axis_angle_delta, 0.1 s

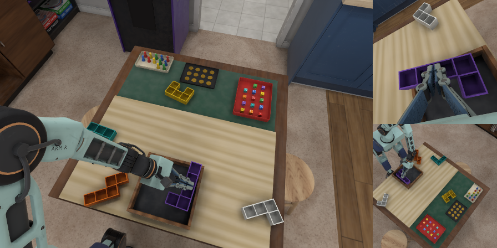R 425 -147 125, 17 -65 -75, -98 -4 -18, 2. Base. Camera 246 -202 896, 47 17 -87, 36 -93 1

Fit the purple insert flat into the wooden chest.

position: -2.6 -0.4 -0.2; rotation: -0.12 0.93 0.34 7.5; gripper: 0.0
base: 0.0 0.0 0.0
